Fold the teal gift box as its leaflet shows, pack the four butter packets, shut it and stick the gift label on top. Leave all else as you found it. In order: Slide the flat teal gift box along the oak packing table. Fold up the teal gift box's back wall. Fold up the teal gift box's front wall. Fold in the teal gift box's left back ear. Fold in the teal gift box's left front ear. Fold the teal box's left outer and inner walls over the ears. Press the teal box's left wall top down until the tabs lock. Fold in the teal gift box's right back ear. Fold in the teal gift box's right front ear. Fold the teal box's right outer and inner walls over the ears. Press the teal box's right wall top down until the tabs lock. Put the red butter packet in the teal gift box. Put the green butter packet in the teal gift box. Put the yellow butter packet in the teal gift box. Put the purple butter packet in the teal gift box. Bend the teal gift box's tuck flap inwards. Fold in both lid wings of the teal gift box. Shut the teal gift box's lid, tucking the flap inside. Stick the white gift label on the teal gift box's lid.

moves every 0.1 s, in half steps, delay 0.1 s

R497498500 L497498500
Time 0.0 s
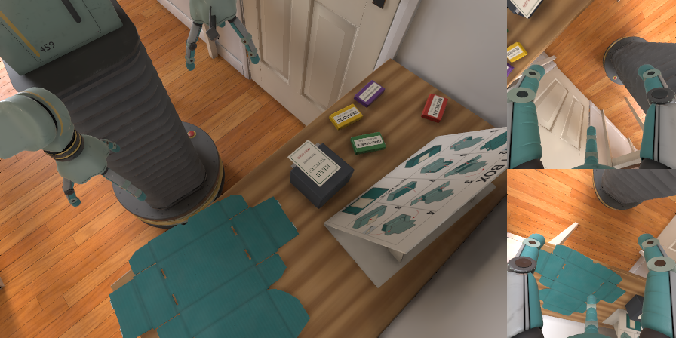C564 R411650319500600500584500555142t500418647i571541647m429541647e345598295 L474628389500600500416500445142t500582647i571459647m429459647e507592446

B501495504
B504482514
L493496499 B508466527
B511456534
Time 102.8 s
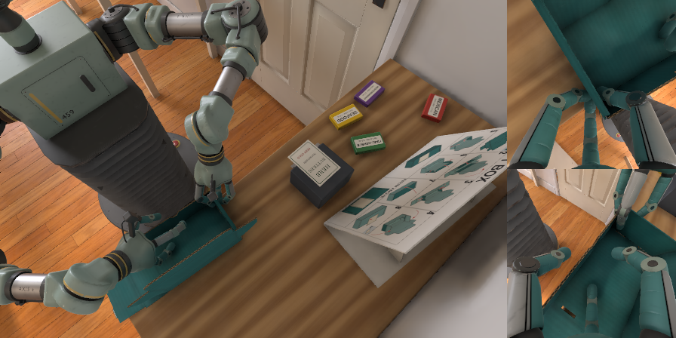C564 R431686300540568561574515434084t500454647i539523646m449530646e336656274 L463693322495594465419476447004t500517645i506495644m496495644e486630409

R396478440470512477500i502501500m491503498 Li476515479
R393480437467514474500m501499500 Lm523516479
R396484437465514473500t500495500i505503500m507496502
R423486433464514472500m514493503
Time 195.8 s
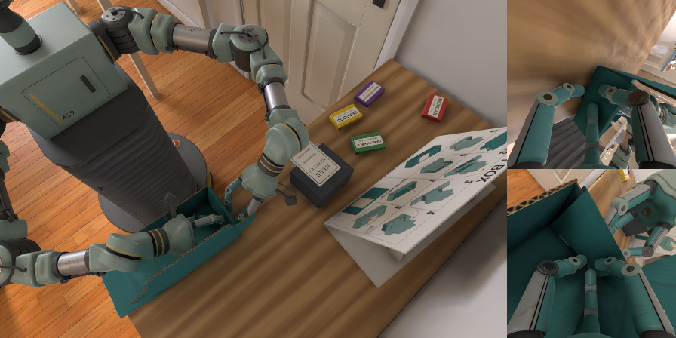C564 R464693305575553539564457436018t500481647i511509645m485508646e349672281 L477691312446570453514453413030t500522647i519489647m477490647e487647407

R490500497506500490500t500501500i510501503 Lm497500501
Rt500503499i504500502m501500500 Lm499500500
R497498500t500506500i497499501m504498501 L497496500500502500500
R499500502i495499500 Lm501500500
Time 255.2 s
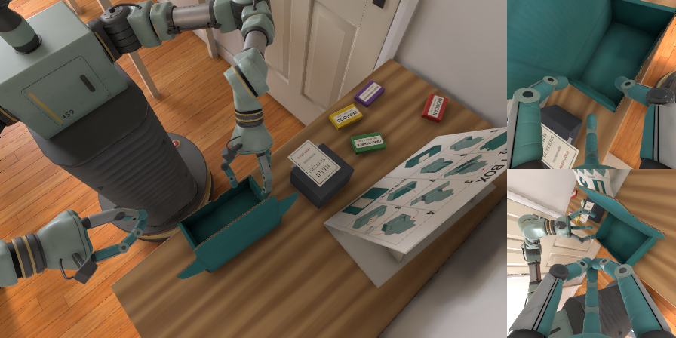C564 R438631292568556547454583468001t500493648i506505648m491506647e335629276 L490670326504582444400500492079t500548646i541476647m459476646e490634427

R497494500t500503498i496497498m503498498 L577492582516406500500
Rt500505497i495496496m504498496 L577494582516406500500
Ri494496496 L577496582516406500500
Ri495496497m504498498 L577498582516406500500
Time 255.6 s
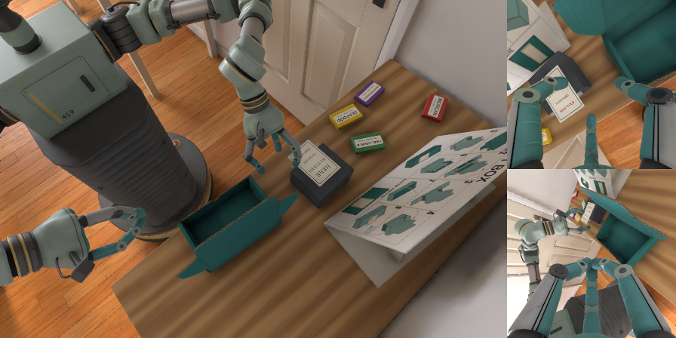C564 R438630292568556547454583469000t500494647i506505647m492505646e336627276 L505669340530587461418503442078t500547646i541476647m459476647e489629433

R497498500 L578500581516406500500
L578502581516406500500
Ri495496497 L581504580516406500500
Rt500504498 L581506580516408500500
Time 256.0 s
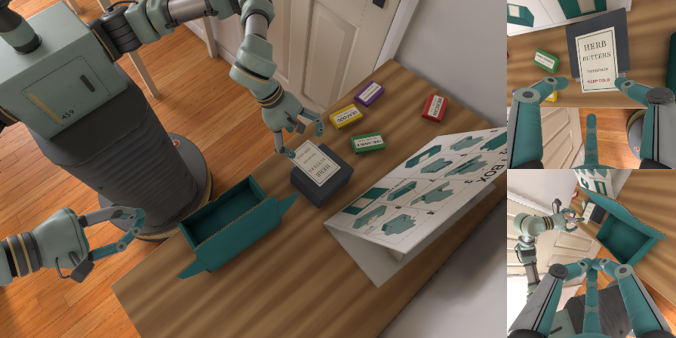C564 R438630292568556547454583469000t500494647i506505647m492505647e336627276 L520670356544590493466510406078t500547646i541476647m459476647e487623430

L581510580516408500500
L581512580517408499500
Ri495497497 L580516579517408499500
L575518575516414500500
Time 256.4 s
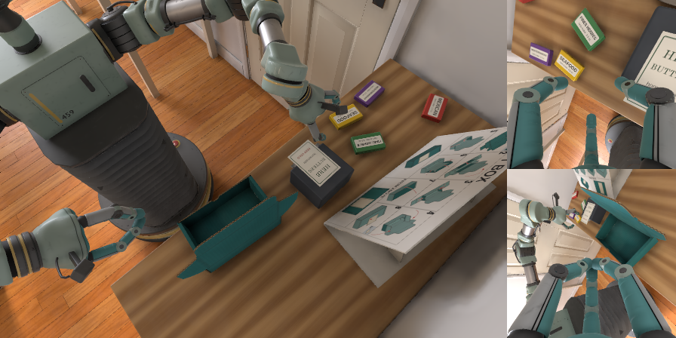C564 R438630292568556547454583469000t500494647i506505647m492505647e336627276 L534673370538589524518519403078t500547646i541476647m459476647e486622422

Rt500503498 L571520571514420499500
Ri496497497 L555516555511436499500
L531508535507460498500
hold
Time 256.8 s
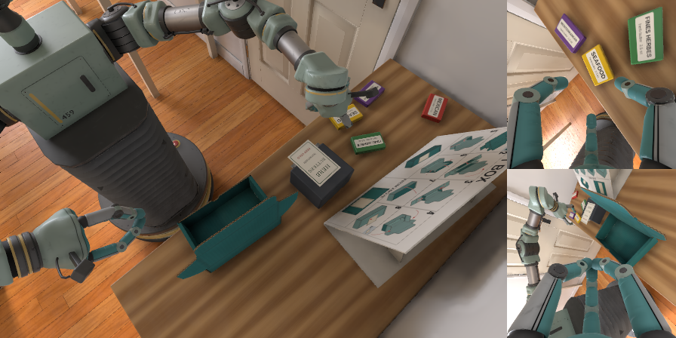C564 R438630292568556547454583469000t500493647i506505647m493505647e335627276 L544676380524587543553525419078t500547646i541476647m459476647e485625410

hold
Rm504498498 L497496503
hold
hold
hold
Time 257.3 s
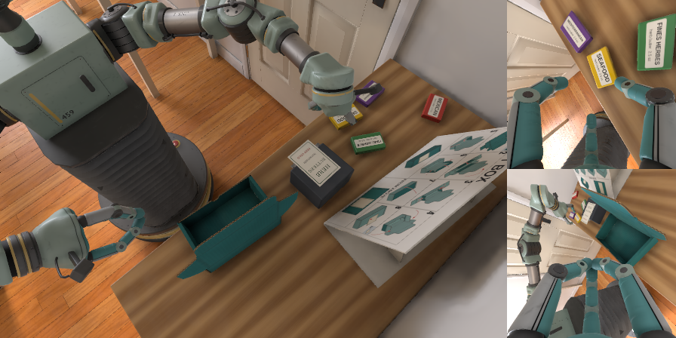C564 R438630292568556547454583469000t500493647i506505646m493505647e335627276 L545676381524587544555525421078t500547646i541476647m459476647e485625409

hold
L494496500
R495496503
L494496500
hold
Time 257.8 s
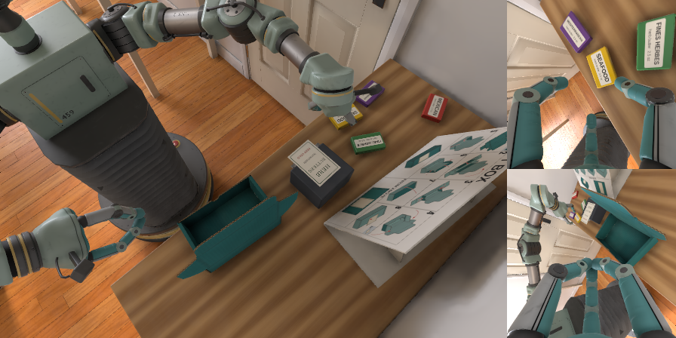C564 R438630292568556547454583469000t500493647i506505646m493505647e335627276 L545676381524587544555525420078t500547646i541476647m459476647e485625409

hold
hold
B503505500
B509514500
B515525500
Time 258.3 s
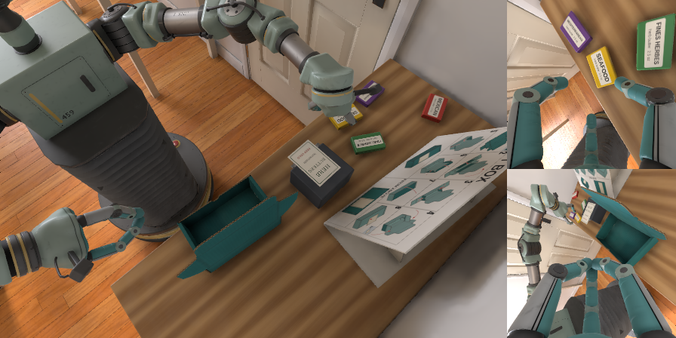C564 R438629292568555547454583469000t500493647i506505646m493505647e336627276 L545676381524587544555525420078t500547646i541476647m459476647e485625410

B520534501
B525543501
B530549501
B533554500
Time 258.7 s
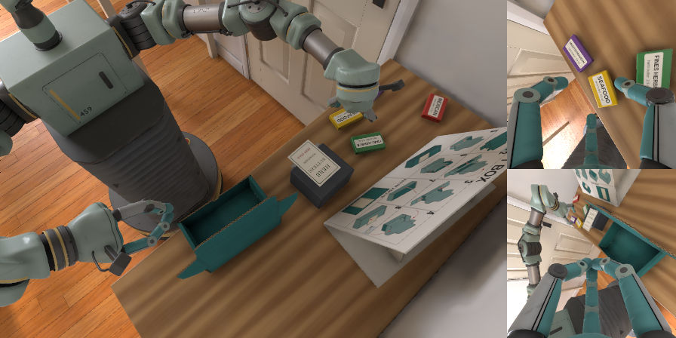C564 R457629295568556547454583469000t500493647i506505646m493505647e358627280 L564676384524587544555525421078t500547646i541476647m459476647e507625413

B534556500
B534558501
B534557501
Rt500503498 B532554501
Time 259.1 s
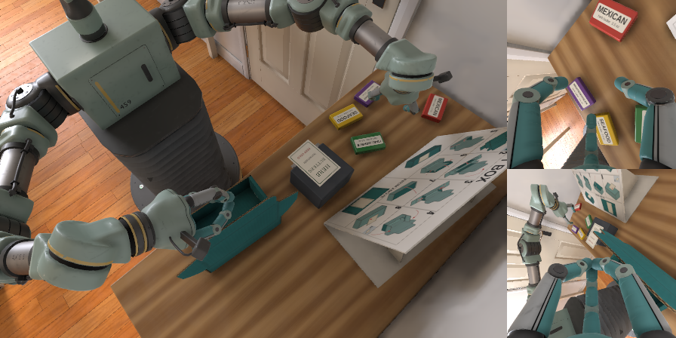C564 R485630299568556548454583469000t500493647i506505646m493505647e386627284 L591676389524587544555525421078t500547646i541476647m459476647e535625418

B529549501
Ri496498498 B526542501
B521534500
B515525500
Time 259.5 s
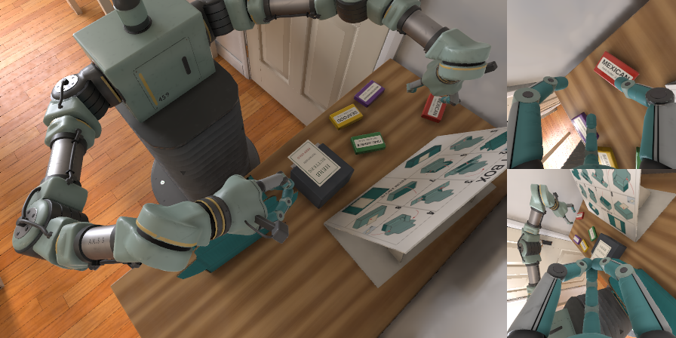C564 R507629304568556548454583468000t500493646i506505646m493505646e403627287 L613676393523587544556525421078t500547646i541476647m459476647e552625421

B509515500
R492496503
hold
hold
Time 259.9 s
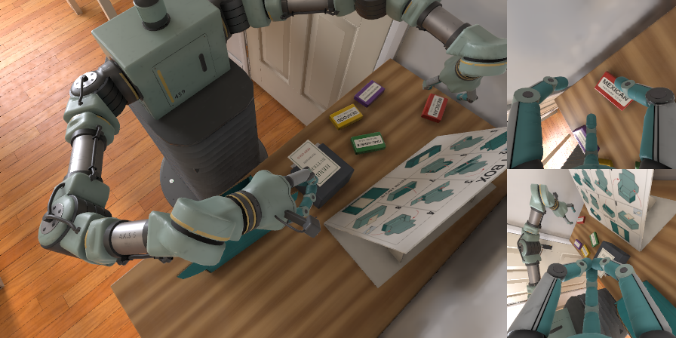C564 R515629305568556548454583468000t500493646i506505647m493505646e411627288 L621676394523587544556525421078t500547646i541476647m459476647e561624423

hold
hold
hold
hold
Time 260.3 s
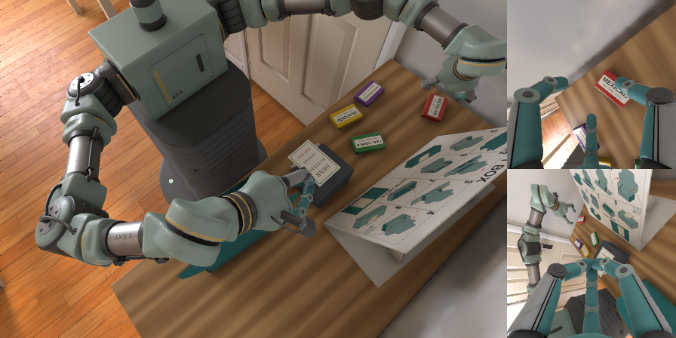C564 R514629305568556548454583468000t500493646i506505647m493505646e412627288 L620676394524587544556525421078t500547646i541476647m459476647e560625422

hold
hold
hold
hold
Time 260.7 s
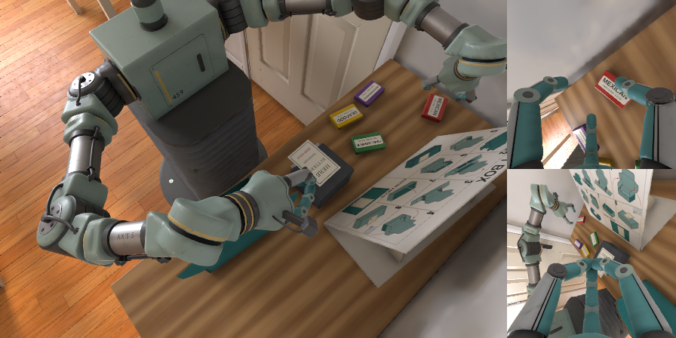C564 R514629305568556548454583468000t500493646i506505647m493505646e412627288 L620676394524587544556525421078t500547646i541476647m459476647e561625422

L500534497
L502568494
L501580496
L500568497
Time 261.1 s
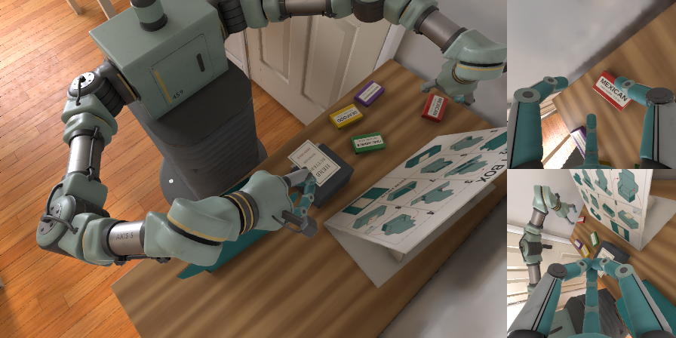C564 R514629305568556548454583468000t500493646i506505647m493505646e412627288 L621683393524587544556525421078t500547646i541476647m459476647e562630421

L497552500
L496544502
L496530502
hold
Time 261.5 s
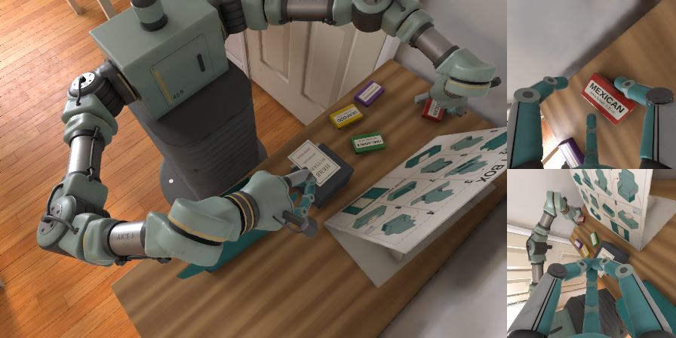C564 R515629305568556548454583468000t500493646i506505647m493505646e412627288 L621691393524587544556525421078t500547646i541476647m459476647e562634422

hold
Lt500496500i496502500m503502500
Lt500488500i490506500m510506500
Lt500488500i490506500m510506500
